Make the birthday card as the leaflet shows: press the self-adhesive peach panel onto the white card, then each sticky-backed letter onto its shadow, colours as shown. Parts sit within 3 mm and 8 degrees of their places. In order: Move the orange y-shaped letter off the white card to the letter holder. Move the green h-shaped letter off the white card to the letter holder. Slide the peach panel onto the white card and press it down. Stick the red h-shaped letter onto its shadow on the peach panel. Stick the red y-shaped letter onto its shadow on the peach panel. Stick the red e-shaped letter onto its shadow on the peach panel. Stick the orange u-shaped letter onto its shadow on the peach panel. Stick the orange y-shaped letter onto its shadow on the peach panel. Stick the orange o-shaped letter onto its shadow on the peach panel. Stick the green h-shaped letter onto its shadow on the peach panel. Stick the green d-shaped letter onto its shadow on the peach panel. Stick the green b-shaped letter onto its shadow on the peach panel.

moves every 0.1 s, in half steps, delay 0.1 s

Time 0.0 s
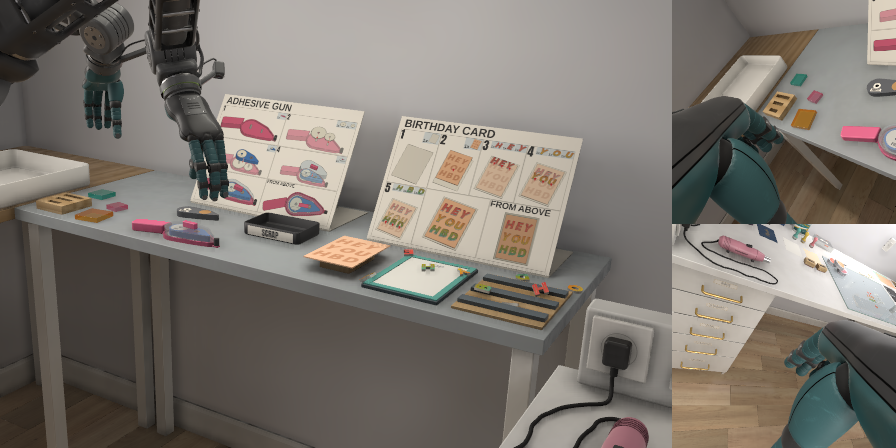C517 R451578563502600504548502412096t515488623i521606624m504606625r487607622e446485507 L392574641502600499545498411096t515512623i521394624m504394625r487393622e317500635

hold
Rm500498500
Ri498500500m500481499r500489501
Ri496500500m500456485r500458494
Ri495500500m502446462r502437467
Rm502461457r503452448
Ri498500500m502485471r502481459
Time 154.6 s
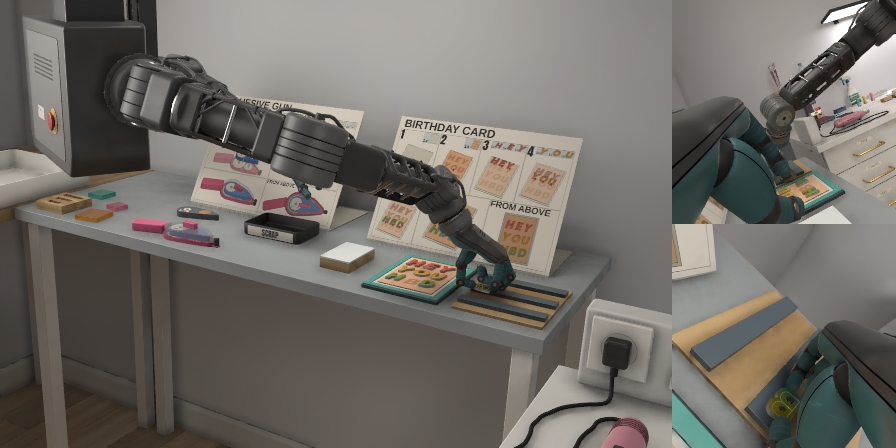C517 R575639605500600501596501472015t517525606i517566607m506544571r490540563e492562547 L491607662527573438441564549012t515472625i515434626m506456574r490460566e404565766

Rm500500497r500500497
Rm500500497r500500497
hold
Rm500500497r500501497
hold
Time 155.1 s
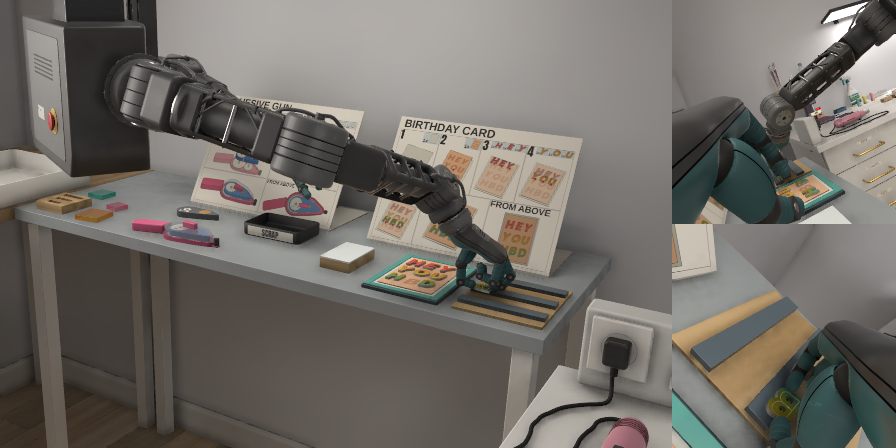C517 R575639605500600501596501472015t517525607i517567608m506544567r490541559e492562547 L491607662527573438441564549012t515472625i515434626m506456574r490460566e404565766

R500500500m500500497r500501498
R500494500
R497484501500504500500m500501498r500501499
R490474503500514500500
R479472505500528500500e506492507
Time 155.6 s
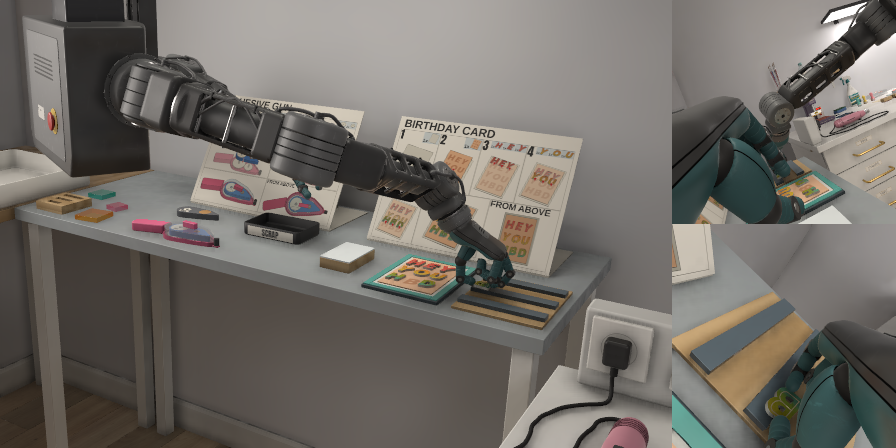C517 R574637605500600501595501470015t517525607i517567608m506544563r490542556e492562547 L491607662527573438441564549012t515472625i515434626m506456574r490460566e404565766

R467478508500542500500e511494515
R459486512500552500500e517498524
R454494514499558502500
R453498516499562502500
R453500516497562501500
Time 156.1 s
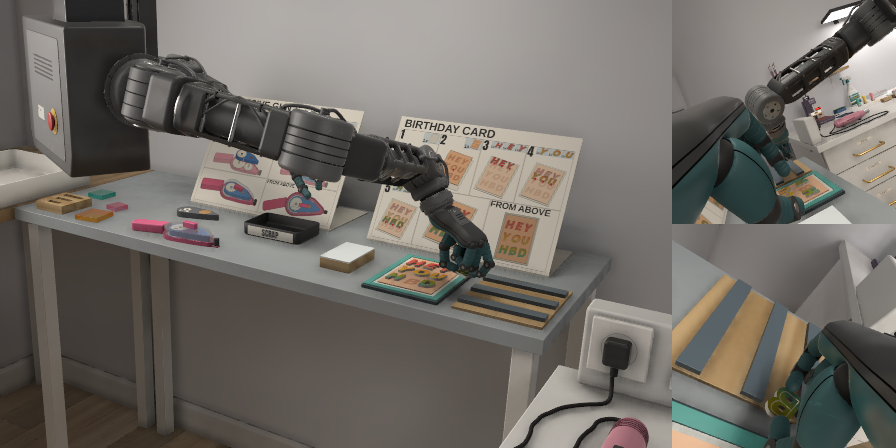C517 R564633608500600502573501432015t517525607i517567608m506545563r490542556e494561550 L491607662527573438441564549012t515472625i515434626m506456574r490460566e404565766

R451504515497560501500
R451504515499560502500
R452508513499562502500
R454508514499562502500
R454510514499560502500e511514532
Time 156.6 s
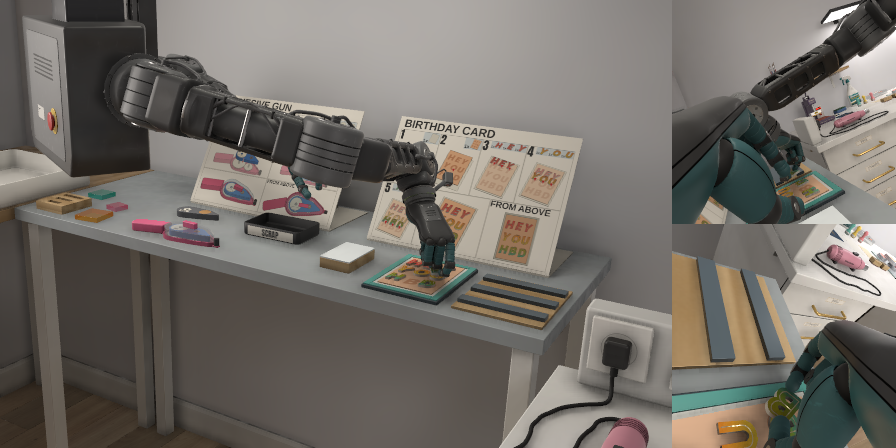C517 R551634612500600501526501403015t517525607i517567608m506545563r490542556e499566559 L491607662527573438441564549012t515472625i515434626m506456574r490460566e404565766

R456512515500558500500e509512527
R463512513500550500500
R471514508499536502500
R483512506499522502500
R492508503
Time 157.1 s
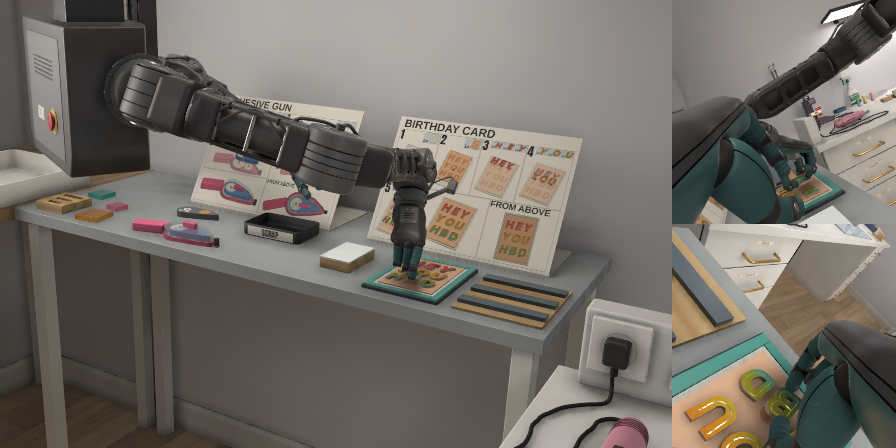C517 R541637615500600500482500402015t517525607i517567608m506545563r490542556e500570565 L491607662527573438441564549012t515472625i515434626m506456574r490460566e404565766

hold
R500500500500500500500
Rt499505497r500501500
hold
R501502498
R501508496
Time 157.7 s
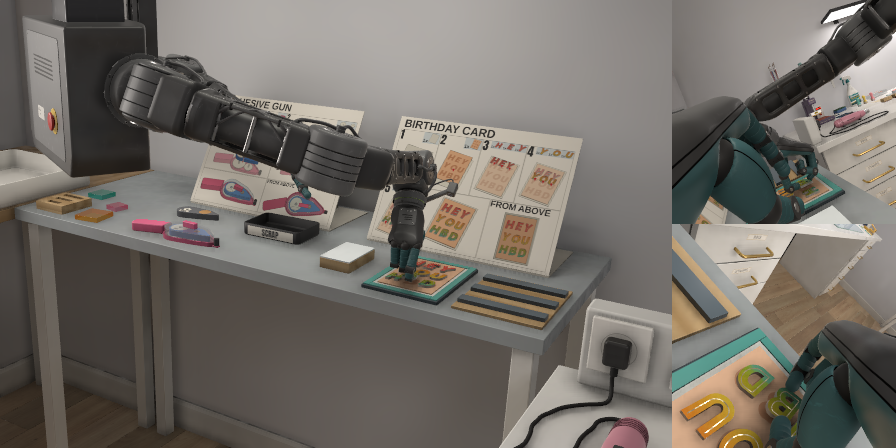C517 R541637615500600500480500402015t517526607i517567608m506545563r490543556e500570566 L491607662527573438441564549012t515472625i515434626m506456574r490460566e404565766

R501510496
R500510500
R500508500
R500506500
R500504500
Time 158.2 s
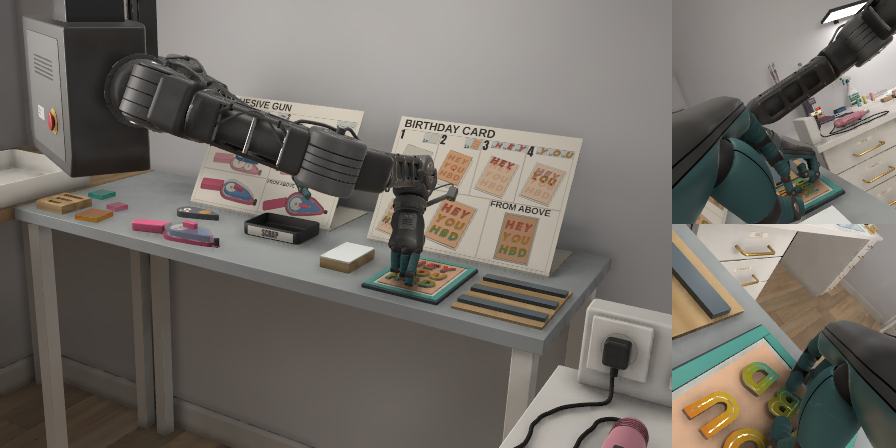C517 R541640615500600500480500402015t516526607i517567608m506545563r490543556e500571566 L491607662527573438441564549012t515472625i515434626m506456574r490460566e404565766

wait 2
R500502500t500503499i501496499
R500500500t500501500i500499500
Rt500498500i500502500
Rt499496500i499504500
R500500500t499493500i499508500m500499502r500499502
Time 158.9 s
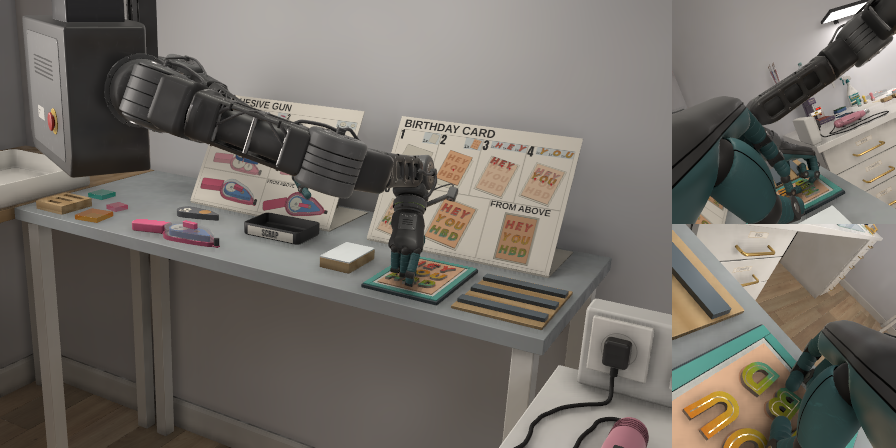C517 R541640615500600500480500402016t516525607i517568608m506545563r490543556e500571566 L491607662527573438441564549012t515472625i515434626m506456574r490460566e404565766

R500498500t500494500i499507500m500499506r500499505
R500492500t500497500i499506500m500498507r500499505
R499486497t501499500i500502500m500500506r500499505
R498486482491500501500i500500499m500500505r500499504e503480497
R495492468483500504500i500499500r500498504e509466504
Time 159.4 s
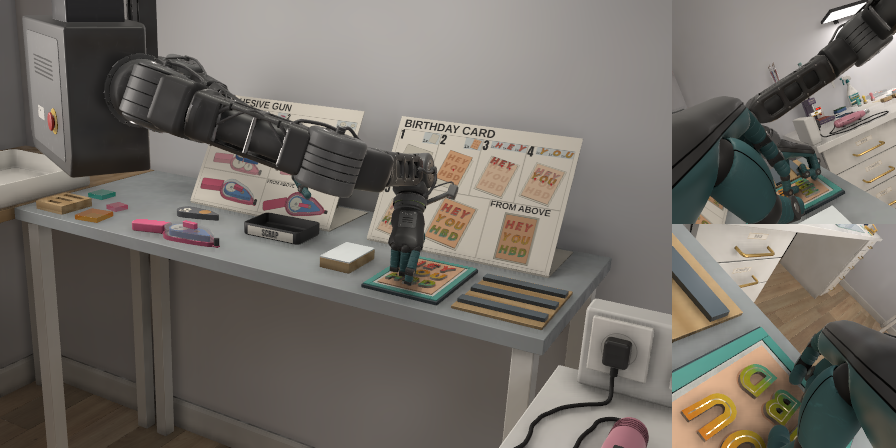C517 R541638615500600500480500402026t516518607i516576608m506543570r490542562e500571566 L491607662527573438441564549012t515472625i515434626m506456574r490460566e404565766

R495498468483500504500i500499500m500500502e509470505
R496504477489500502500e505484504
R498510489493500502500e502494505
R500512496m500500501
hold
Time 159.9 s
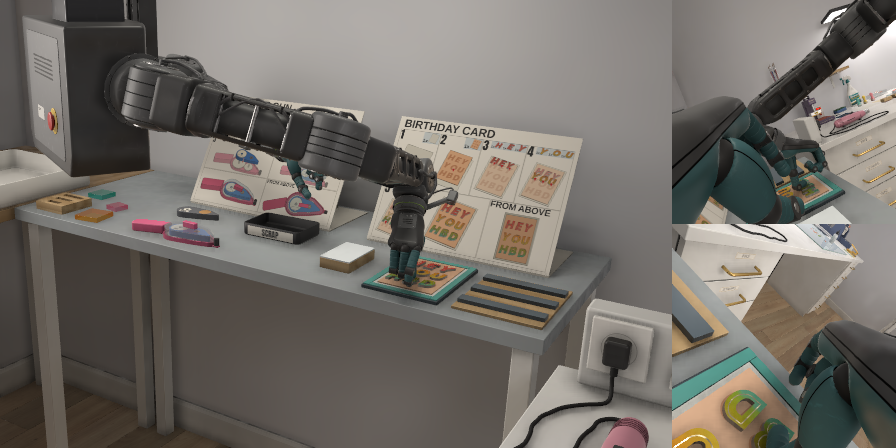C517 R540638608498599488480488403026t516518606i516575608m506543574r490540566e502565567 L491607662527573438441564549012t515472625i515434626m506456574r490460566e404565766

hold
Rt501500500
hold
Rt500497501i500502500
R497502497t500496501
R497496497i500502500
R496486499498490499500t501497501
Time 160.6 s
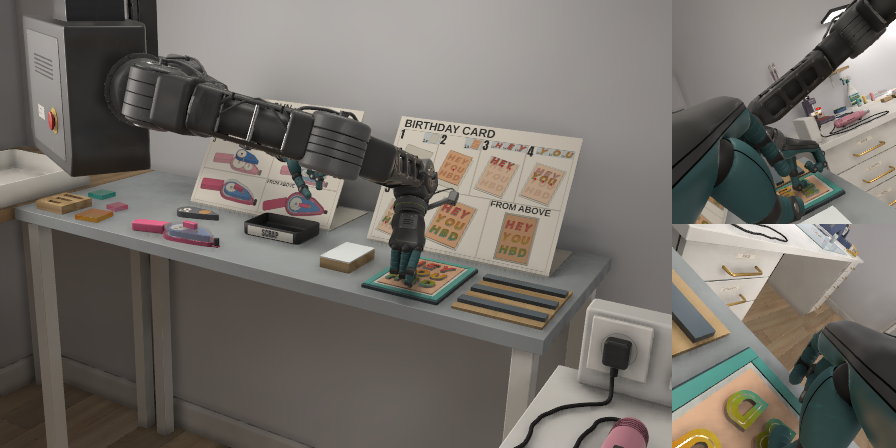C517 R540638608498599489480488403027t515517607i516577608m506543574r490540566e501565566 L491607662527573438441564549012t515472625i515434626m506456574r490460566e404565766

R494472498498476499500e498480484
R490460494497460501500t500501500e493470469
R487456489496448500500e486470458
R485458488494440500500e481476454
R485458490492436499500e477474448
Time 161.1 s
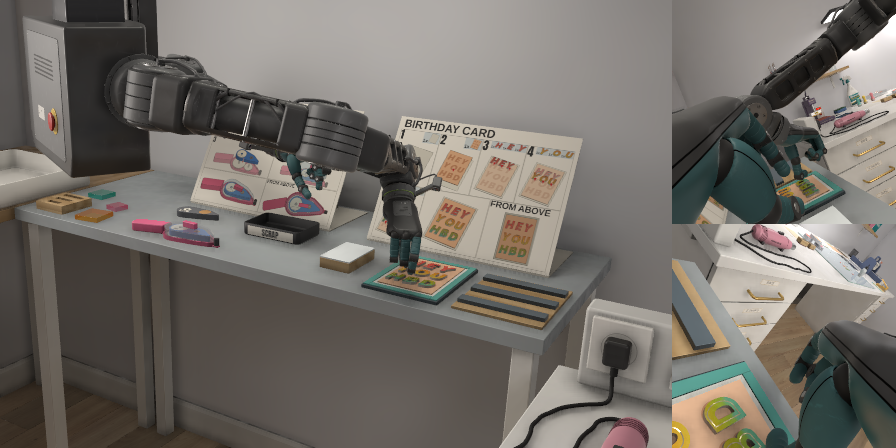C517 R538630606501599486507486401029t516516607i516578608m506543574r490540566e500560560 L491607662527573438441564549012t515472625i515434626m506456574r490460566e404565766

R485458490491434496500
R483458489490436494500
R483460489488438491500
R487464490487442490500
R490472492488454491500
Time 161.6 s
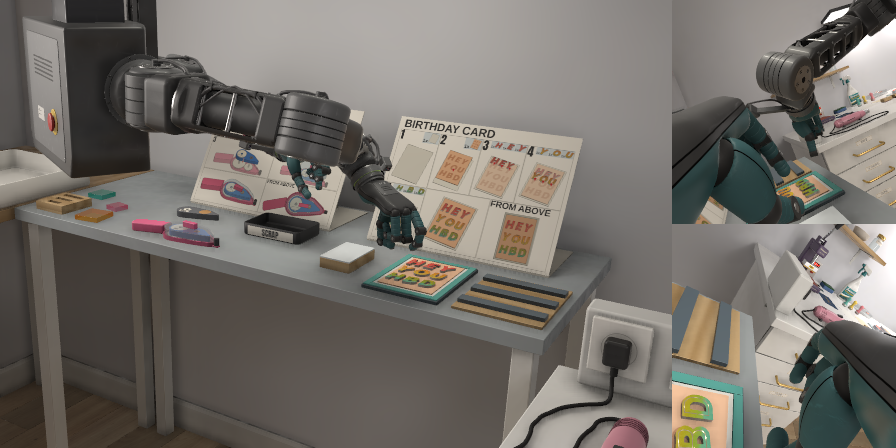C517 R535619603516597482560476424029t516516607i516578608m506543574r490540566e492555545 L491607662527573438441564549012t515472625i515434626m506456574r490460566e404565766

R493480495494470493500
R497490497498484495500
R498498499
hold
hold
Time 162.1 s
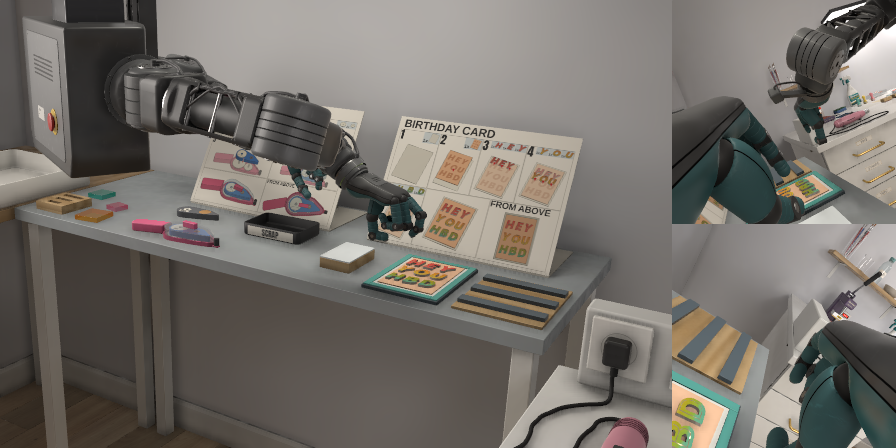C517 R533614601526595482576468443029t516516607i516578608m506543574r490540566e486554538 L491607662527573438441564549012t515472625i515434626m506456574r490460566e404565766

hold
hold
hold
hold
hold
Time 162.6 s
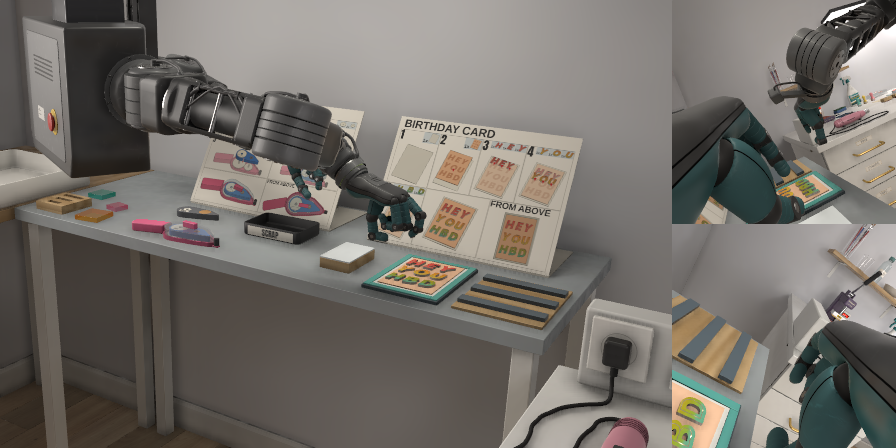C517 R533614601526595482576468443029t516516607i516578608m506543574r490540566e486554538 L491607662527573438441564549012t515472625i515434626m506456574r490460566e404565766

hold
hold
hold
hold
hold
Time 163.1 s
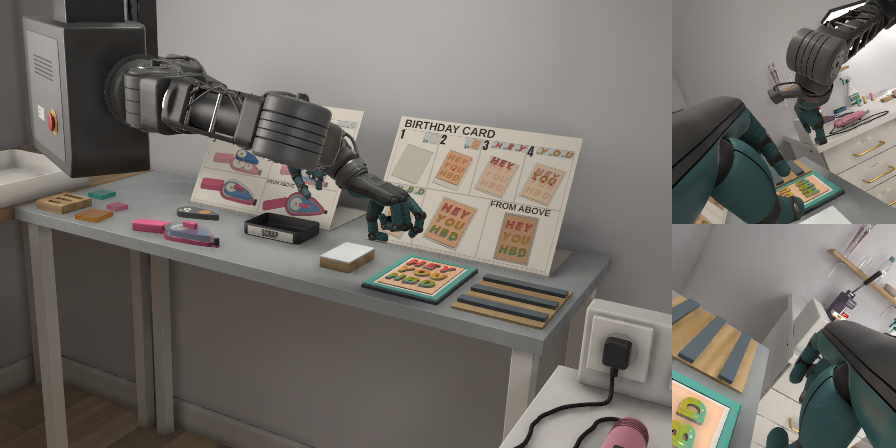C517 R533614601526595482576468443029t516516607i516578608m506543574r490540566e486554538 L491607662527573438441564549012t515472625i515434626m506456574r490460566e404565766

done
